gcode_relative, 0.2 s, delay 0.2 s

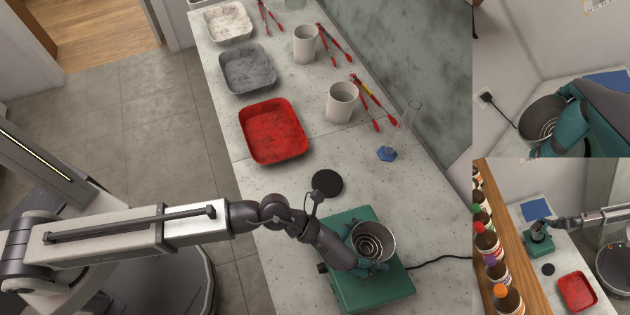R 748 400 194, 63 61 -47, 71 -71 3, 87, tips 14 -8 122, 21 96 121, 4 91 123, -13 90 120, -28 91 103. Camera 655 152 903, -36 38 -85, 86 50 -14

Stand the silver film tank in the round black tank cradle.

G91 G1 X-0.3 Y0.6 Z-7.5 A0.4 B-0.1 C0.0 S71.3
M100 (thumb) 0.6 -1.1 0.0
M100 (index) -0.9 1.1 -0.7
M100 (ring) 0.6 1.5 -0.2
